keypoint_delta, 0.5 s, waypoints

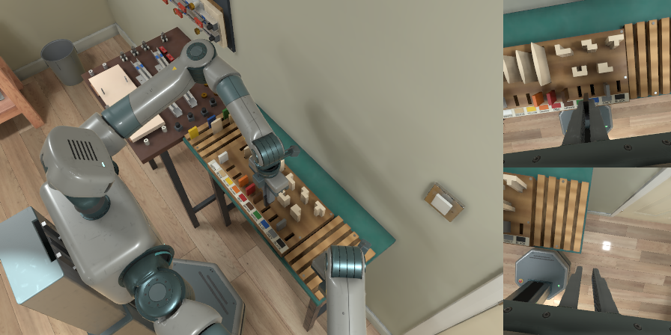R 141 1033 251, 0 100 0, 59 0 -81, 21. L -13 1068 565, -1 100 0, 59 1 -80, 9. Base. Camera 1200, -5 84 53, 100 6 0

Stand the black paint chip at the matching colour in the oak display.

R500500500 L554532428497499506507500492 B500500500
